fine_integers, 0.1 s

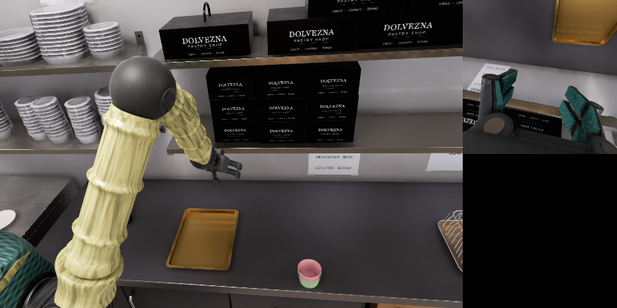R 708 -451 362, 67 -16 -72, 25 97 1, 88. Camera -302 -681 1110, 82 17 -55, 14 -99 -9
70792,-45073,36151,3012,23598,-1009,8820

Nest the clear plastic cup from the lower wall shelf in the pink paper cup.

72968,-41176,39368,2007,23422,-625,8821
